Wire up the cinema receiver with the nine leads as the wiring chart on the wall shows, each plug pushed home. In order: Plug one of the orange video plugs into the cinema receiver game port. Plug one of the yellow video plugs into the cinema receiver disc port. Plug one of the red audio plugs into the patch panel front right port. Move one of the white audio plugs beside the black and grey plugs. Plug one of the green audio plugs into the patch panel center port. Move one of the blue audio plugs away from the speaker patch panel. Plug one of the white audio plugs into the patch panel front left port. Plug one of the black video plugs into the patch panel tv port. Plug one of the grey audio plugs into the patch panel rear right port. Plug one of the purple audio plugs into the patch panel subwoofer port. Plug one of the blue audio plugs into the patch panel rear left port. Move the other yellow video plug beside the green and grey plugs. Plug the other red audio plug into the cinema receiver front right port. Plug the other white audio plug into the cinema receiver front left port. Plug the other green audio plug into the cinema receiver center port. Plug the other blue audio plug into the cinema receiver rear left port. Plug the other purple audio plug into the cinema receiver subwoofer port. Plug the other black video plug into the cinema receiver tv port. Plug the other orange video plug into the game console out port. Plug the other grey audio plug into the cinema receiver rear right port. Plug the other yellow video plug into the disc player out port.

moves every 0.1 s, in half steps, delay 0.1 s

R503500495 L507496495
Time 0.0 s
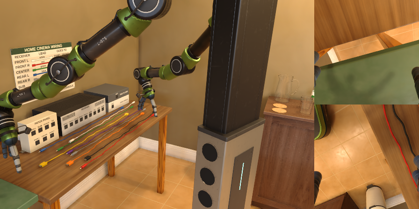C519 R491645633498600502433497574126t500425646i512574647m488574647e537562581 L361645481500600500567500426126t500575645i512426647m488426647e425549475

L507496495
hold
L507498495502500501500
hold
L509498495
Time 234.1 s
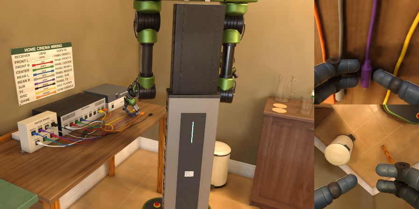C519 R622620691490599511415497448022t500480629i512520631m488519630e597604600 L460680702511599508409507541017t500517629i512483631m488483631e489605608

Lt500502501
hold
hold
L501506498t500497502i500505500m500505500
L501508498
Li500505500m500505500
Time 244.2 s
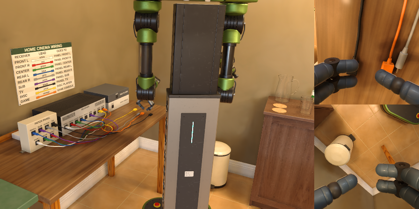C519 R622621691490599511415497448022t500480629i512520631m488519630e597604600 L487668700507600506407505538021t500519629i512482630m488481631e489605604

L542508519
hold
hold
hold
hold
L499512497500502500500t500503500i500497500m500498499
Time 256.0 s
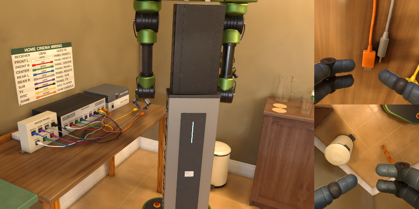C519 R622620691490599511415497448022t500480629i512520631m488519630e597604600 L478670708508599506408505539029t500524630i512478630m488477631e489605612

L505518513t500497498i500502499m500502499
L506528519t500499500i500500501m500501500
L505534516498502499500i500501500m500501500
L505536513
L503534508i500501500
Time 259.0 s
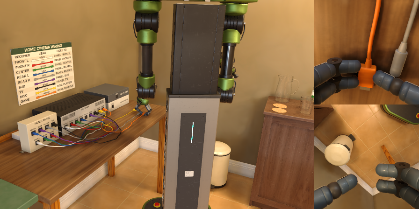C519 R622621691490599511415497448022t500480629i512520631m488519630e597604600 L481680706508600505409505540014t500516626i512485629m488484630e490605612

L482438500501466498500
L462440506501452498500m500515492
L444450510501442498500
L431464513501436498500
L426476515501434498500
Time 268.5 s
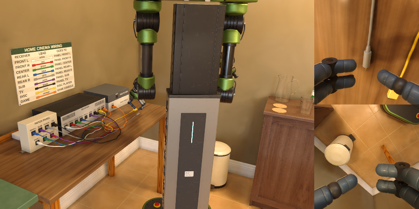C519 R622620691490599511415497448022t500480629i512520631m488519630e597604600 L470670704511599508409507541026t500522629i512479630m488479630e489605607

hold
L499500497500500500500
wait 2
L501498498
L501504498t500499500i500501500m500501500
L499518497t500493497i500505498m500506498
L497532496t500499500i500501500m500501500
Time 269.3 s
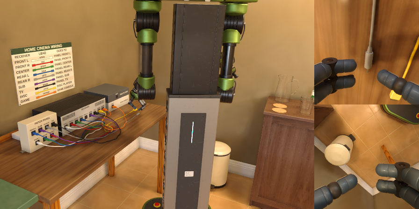C519 R622620691490599511415497448022t500480629i512520631m488519630e597604600 L470670704511599508410507542025t500522629i512479630m488479630e489605607

L497540496t500492496i500507498m500506498
L498542499t500500502i500501501m500501501
L498538499t500496499i500503499m500503499
L500532500t500502502i500499501m500499501
L501524498i500499501
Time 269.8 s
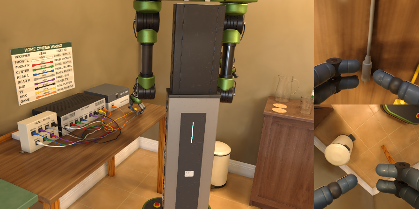C519 R622620691490599511415497448022t500480629i512520631m488519630e597604600 L470678704511599508410507542015t500516628i512484629m488484629e489605608

L501516498m500499501
Lt500501501
L499504497t500501501
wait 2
L501506498t500498501i500503500m500503500
L501508498t500497501i500505500m500505500
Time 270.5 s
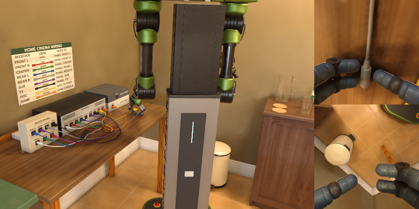C519 R622621691490599511415497448022t500480629i512520631m488519630e597604600 L470680704511599508410507542016t500517628i512483630m488483630e489605608

Lt500497501
Lt500497501i500505500m500505500
Lt500502501i500500501m500505500
L503504495t500495497i500505497m500505497
L501494494t500488492i500510494m500509494
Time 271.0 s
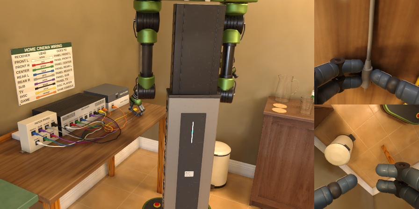C519 R622620691490599511415497448022t500480629i512520631m488519630e597604600 L470680704511599508410506542008t500513628i512488631m488488631e489605609

L500478496498498499500t500482487i500514491m500513491
L498450495500492500500t500485490i500512493m500511493
L493428492501482498500t500490495i500511495m500509495
L475412474501470498500
L452408456499458497500i500512494m500510495
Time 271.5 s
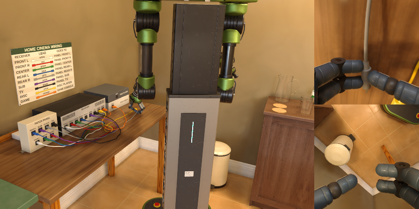C519 R622620691490599511415497448022t500480629i512520631m488519630e597604600 L470675704511599509408507539004t500510625i512488630m488489630e489605607

L427422435499448497500t500489493i500513492m500511493
L411440423499440497500t500487492i500514491m500513492
L400462413499436497500t500486491i500515490m500513491
L398476409499434497500i500516490m500514491
L398488409501432498500
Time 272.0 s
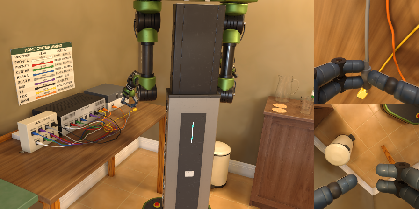C519 R622620691490599511415497448022t500480629i512520631m488519630e597604600 L456661692510599513401509506003t500510626i512489630m488490630e490605601

L400496410501432498500
L400502413501432498500
L399506412499432497500
L398510409499432497500
L396510408499432497500
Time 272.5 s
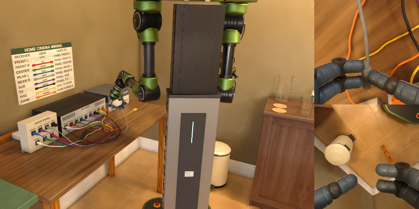C519 R622620691490599511415497448022t500480629i512520631m488519630e597604600 L436660675506598517409512461003t500510626i512489630m488490630e493605598

L393512405499434497500
L392512406499436497500
L391516415499442497500
L394520425498450499500
L403526448498462499500
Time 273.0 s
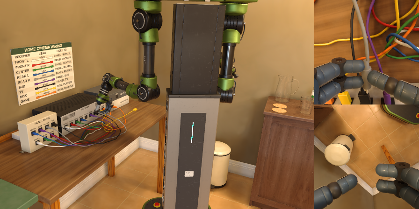C519 R622620691490599511415497448022t500480629i512520631m488519630e597604600 L415662658501598519434514426003t500510626i512489630m488490630e492605603

L416528467499472502500t500487492i500516489m500515490
L436528486499484502500
L455524496
L475514501
Lt500490496i500514491m500512492
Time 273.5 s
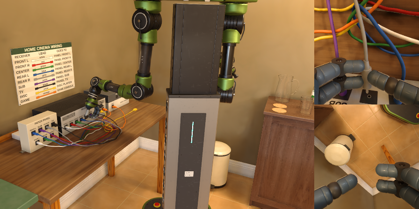C519 R622620691490599511415497448022t500480629i512520631m488519630e597604600 L400668651498598518449514415003t500510626i512489630m488490630e483605610

Lt500492497i500512492m500511493
Lt500492497
hold
L501500498
hold
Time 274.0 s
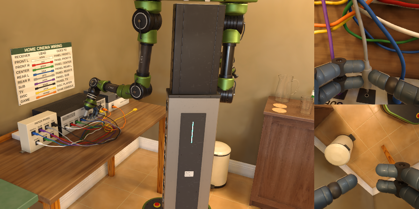C519 R622620691490599511415497448022t500480629i512520631m488519630e597604600 L398668651497598518450514415004t500511627i512489630m488490630e481604611

L498500499498502499500
L495500502498504499500
L492502503496508498500
L492502503496508498500
L492502503
L489500504
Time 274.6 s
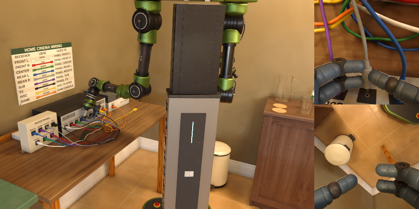C519 R622620691490599511415497448022t500480629i512520631m488519630e597604600 L397669652498599516447513416004t500511627i512489630m488490630e480604612

L489498504
L489498504
L489498504
L487498505t500490495i500513491
L486500506t500488494i500515490m500513492
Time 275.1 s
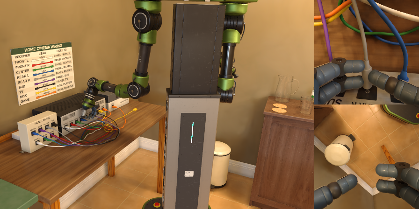C519 R622620691490599511415497448022t500480629i512520631m488519630e597604600 L395669653499599516446512417004t500511627i512489631m488490630e478604613

L483498507t500487492i500516488m500514490
L483500507t500486492i500517488m500515490
L483498507
L480498508t500487493
L478498509
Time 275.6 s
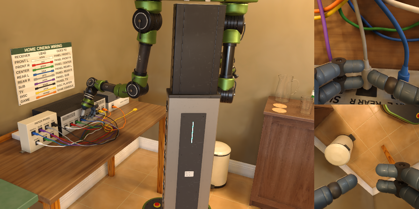C519 R622620690490599511415497448022t500480629i512520631m488519630e597604600 L394669654499599515446512417003t500510626i512489631m488490630e476604614

L477498511
L479500510
L483498507t500485489i500515491m500514491
L488498505
L494498504
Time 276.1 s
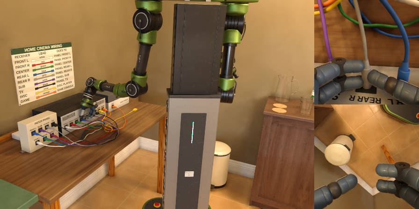C519 R623621690490599511415497448022t500480629i512520631m488519630e597604600 L392669654499599515446512417003t500509626i512489631m488490630e474603615

L497498501
L499498502
hold
hold
hold
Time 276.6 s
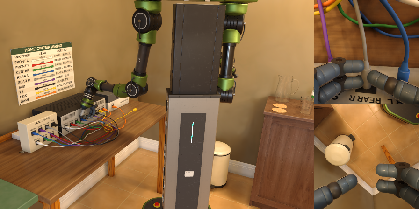C519 R622620691490599511415497448022t500480629i512520631m488519630e597604600 L393669654499599516446512417003t500509626i512489631m488490630e475604614

L501500498
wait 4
L501498498
hold
hold
Lt500487491i500514492m500513492
Lt500494497i500507497m500506497
Lt500501500i500500501m500499500
Lt500502500i500498500m500498500
Lt500503500i500497500m500497500
Lt500503500i500496499m500496500
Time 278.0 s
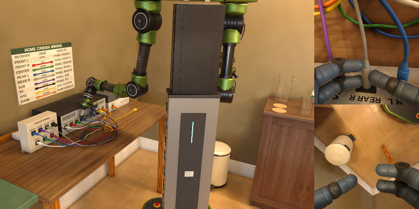C519 R622620691490599511415497448022t500480629i512520631m488519630e597604600 L393669654499599516446512417006t500511627i512487632m488488631e476604614

Lt500503500
hold
Lt500501501m500498500
L506490496t500502502i500499500
L512478495t500503502
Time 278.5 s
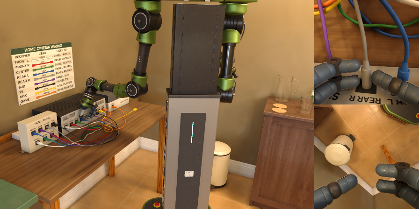C519 R622620691490599511415497448022t500480629i512520631m488519630e597604600 L393669654499599516446512417014t500515627i512484631m488484631e476604614

L530464497500506500500
L550454503500512500500t500502501
L576456527499524502500t500501501
L598470555499538502500
L613486583499550502500
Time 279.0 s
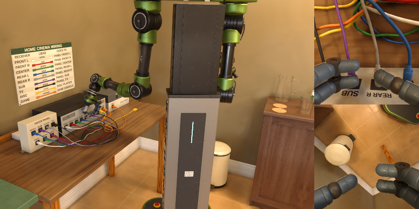C519 R622620691490599511415498448022t500480629i512520631m488519630e597604600 L401662656499599515440512421017t500518629i512483631m488483631e481604611

L619498597499560502500
L621504602499568502500
L620506604499572502500
L618508603501574503500
L617508602501574503500
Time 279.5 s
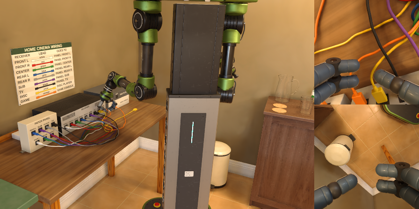C519 R622620691490599511415497448022t500480629i512520631m488519630e597604600 L424662675503599513412509453018t500518629i512483631m488483631e488605607

L617508602501576503500
L613510605499576502500
L607512613500576500500
L601516621500574500500
L590518629502570501500
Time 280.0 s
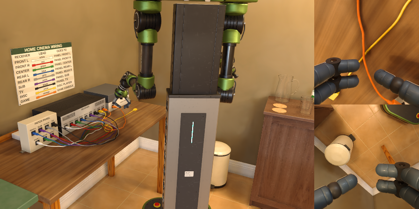C519 R622620691490599511415497448022t500480629i512520631m488519630e597604600 L446664696507599509400507502018t500518629i512483631m488483631e488605609

L582522632501566503500
L568522625502556501500
L554520612502546501500
L541516592502534501500
L530512571502524501500
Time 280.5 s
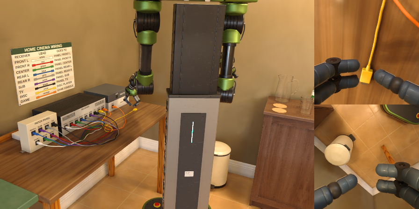C519 R622620691490599511415497448022t500480629i512520631m488519630e597604600 L460669721509600505409506541018t500518629i512483631m488483631e486603624

L520508546502516501500
hold
L505500509
hold
hold
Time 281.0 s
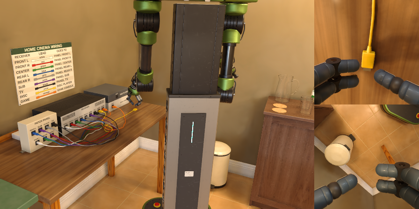C519 R622620691490599511415497448022t500480629i512520631m488519630e597604600 L463670728508600505413505549018t500518629i512483631m488483631e486601632

L499512497t500502500i500499500m500498500
L499526497t500504500i500496500m500496500
L497540496501500498500
L499544497
L499542497
L499536497
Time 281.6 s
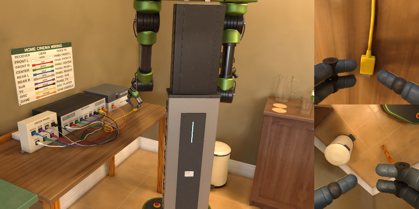C519 R622620691490599511415497448022t500480629i512520631m488519630e597604600 L463675728509599505413506549025t500522629i512479631m488480631e485601633

L499526497500500500500
L499518497
L500510500
L501506498
hold
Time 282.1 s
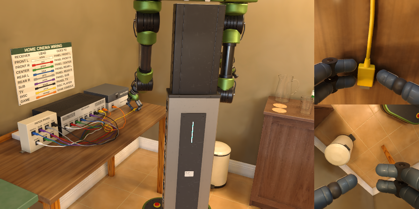C519 R622620691490599511415497448022t500480629i512520631m488519630e597604600 L463680728509599505413506549025t500521629i512479631m488479631e485600634

Lt500502502
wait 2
L501506498t500497502i500505500m500505500
L501508498t500496501
Lt500496501i500505500m500505500
Lt500501501i500501500m500501500
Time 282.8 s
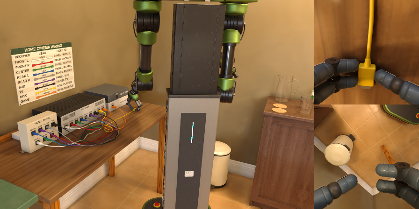C519 R622620690490599511415497448022t500480629i512520631m488519630e597604600 L462680729509599505413505549018t500518629i512482631m488483631e485600635

Lt500494497i500506497m500506497
L503506495t500487491i500512493m500512493
L503492495t500481487i500516491m500516491
L503476495500498500500t500483489i500514492
L502458496500486500500
L501446498501472498500i500515492
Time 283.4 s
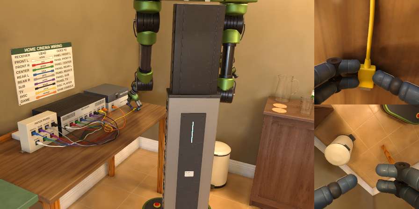C519 R622621691490599511415497448022t500480629i512520631m488519630e597604600 L463680728509599505413506549014t500516626i512484630m488484630e485600634

L501438498501454498500
L501434498501442498500
L499434497501434498500
L496436498501430498500
L490440497501428498500
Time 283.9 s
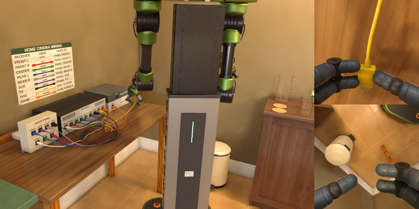C519 R622620691490599511415497448022t500480629i512520631m488519630e597604600 L463668728508599508402506521014t500516626i512484630m488484630e486600634

L481446497499428497500
L472452497499428497500
L463458497499428497500
L457466497499426497500t500484491
L453472497499426497500
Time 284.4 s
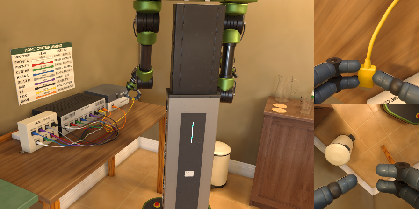C519 R622620691490599511415497448022t500480629i512520631m488519630e597604600 L459658728505599512404508473014t500516626i512484630m488484630e485598640

L448478497499428497500
L443482498500428500500
L439488501500432500500
L438494503500436500500
L439504506501446498500
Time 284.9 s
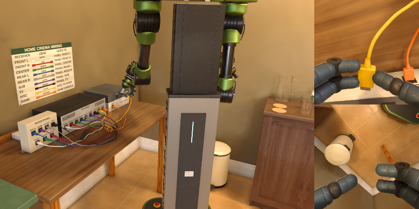C519 R622620691490599511415497448022t500480629i512520631m488519630e597604600 L449654728499599514429509430014t500516626i512484630m488484630e480594648

L444510510501458498500
L452516512500474500500
L462516513
L476512508
L487506503500498500500
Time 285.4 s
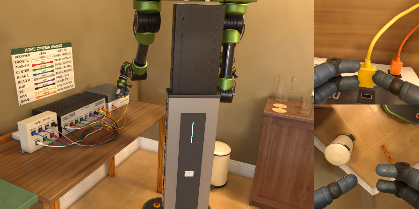C519 R622620691490599511415497448022t500480629i512520631m488519630e597604600 L438656730496599513450510414014t500516626i512484630m488484630e474589656

hold
hold
hold
Lt500485492
hold
hold
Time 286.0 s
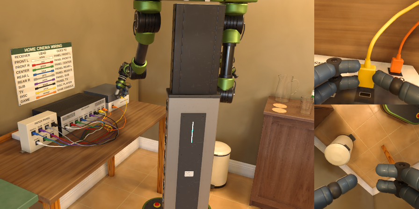C519 R622620691490599511415497448022t500480629i512520631m488519630e597604600 L436657731496599513451510413014t500516627i512484630m488484630e473588657

hold
L498498499
L495498502
L492498503
L492498503
L491498505
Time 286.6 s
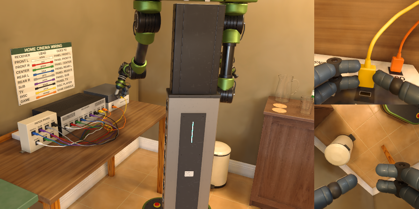C519 R622620691490599511415497448022t500480629i512520631m488519630e597604600 L436657731496599513451510413014t500516627i512484630m488485630e473588658

L491498505
L488498505
L489498504
L488498505
L487498505500500500500
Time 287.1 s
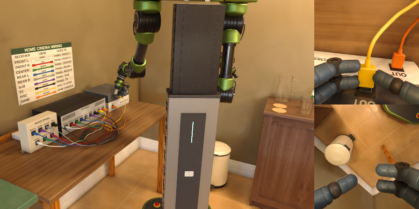C519 R622620691490599511415497448022t500480629i512520631m488519630e597604600 L434657732496599513451510413014t500516627i512484630m488485630e471586659

L486498506
L483498507
L482498509
L479498510
L477500511
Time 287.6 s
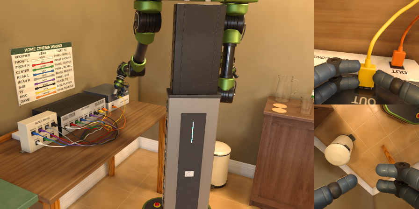C519 R622621690490599511415497448022t500480629i512520631m488519630e597604600 L433657733496599513451509413014t500516627i512484630m488485630e470585661

L479500510
L483500507t500483489
L488500505
L492500503
L497498501
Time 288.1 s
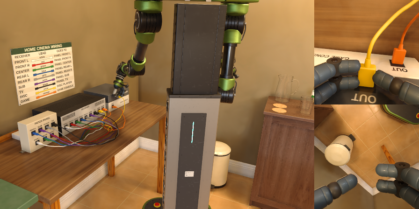C519 R623621690490599511415497448022t500480629i512520631m488519630e597604600 L432657733496599513451509414014t500516627i512484630m488485630e470584662

L498498499
hold
hold
hold
hold
L499498497
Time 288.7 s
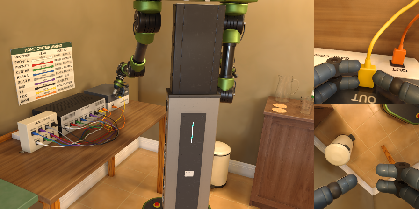C519 R622620691490599511415497448022t500480629i512520631m488519630e597604600 L432657733496599513451510413014t500516627i512484630m488484630e470585661

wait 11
Lt500487492i500512494m500512494
Lt500495497i500505498m500505498
Lt500501500i500499500m500499500
Lt500502500i500498500m500498500
Lt500503500i500498500m500497500
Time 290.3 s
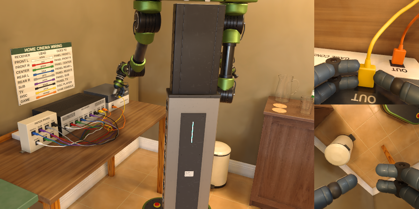C519 R622620691490599511415497448022t500480629i512520631m488519630e597604600 L432657733496599513451510413017t500517627i512483630m488483630e470585660

Lt500502500
L501498498i500499500
L503492499t500499500
L505482498
L512468495
L519454489502502501500
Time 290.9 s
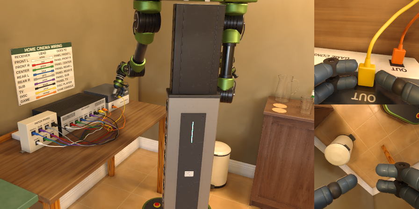C519 R622620691490599511415497448022t500480629i512520631m488519630e597604600 L432656733496599513451510413021t500519627i512481630m488481630e470585660

L534444481506508501500t500501501i500499500m500499500
L548436475514516503500t500502502
L562436466522526504500t500503502i500499500m500499500
L567436460529530505500m500499500
L567442460529530505500t500502501i500499500
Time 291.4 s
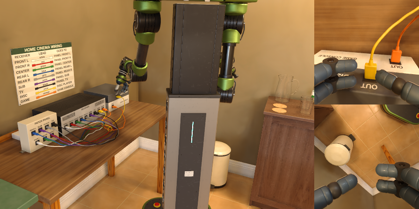C519 R622620691490599511415497448022t500480629i512520631m488519630e597604600 L438646730496598519445514418023t500520628i512480630m488480630e475592651

L561448463524526505500
L550458471519522503500
L540466477514516503500
L526478484
hold
